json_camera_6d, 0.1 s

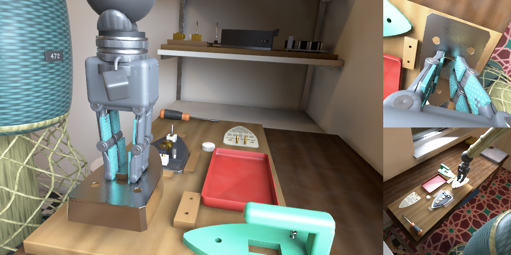R -94 50 387, -4 95 32, -99 -9 14, 21. Camera 280, 5 -95 -31
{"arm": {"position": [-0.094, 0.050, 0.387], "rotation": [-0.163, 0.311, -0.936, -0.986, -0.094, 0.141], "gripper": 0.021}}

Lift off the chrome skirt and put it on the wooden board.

{"arm": {"position": [-0.095, 0.081, 0.390], "rotation": [-0.162, 0.304, -0.939, -0.986, -0.091, 0.141], "gripper": 0.012}}
